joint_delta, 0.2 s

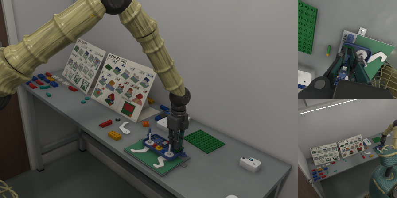R joints 145 38 -31 100 -15 -31 74, 547 -727 62, 0 0 -100, -95 32 0, 11. Torso joints 634. Base. Camera -466 -1082 781, 81 40 -43, 45 -89 3

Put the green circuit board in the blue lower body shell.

R495503502500500505499495 B500500500
